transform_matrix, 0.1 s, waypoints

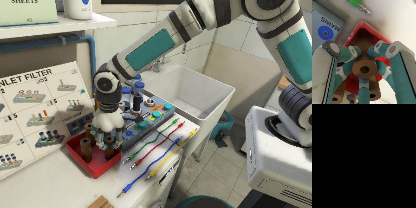R 608 189 102, 0 0 -100, 58 82 0, 27, tips 0 -21 146, 21 -6 146, 13 18 146, -13 17 146, -20 -6 145. Base. Camera 351 576 599, 23 -79 -57, -92 -36 14
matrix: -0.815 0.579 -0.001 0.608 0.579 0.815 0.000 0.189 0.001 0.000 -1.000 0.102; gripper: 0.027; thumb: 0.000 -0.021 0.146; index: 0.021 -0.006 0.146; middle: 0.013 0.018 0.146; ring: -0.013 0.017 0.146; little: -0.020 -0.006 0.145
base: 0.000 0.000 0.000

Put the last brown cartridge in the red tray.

matrix: -0.811 0.585 0.000 0.607 0.585 0.811 0.002 0.189 0.001 0.002 -1.000 0.090; gripper: 0.014; thumb: 0.000 -0.018 0.144; index: 0.016 -0.005 0.143; middle: 0.010 0.013 0.144; ring: -0.009 0.013 0.144; little: -0.015 -0.005 0.144
base: 0.001 0.001 0.000
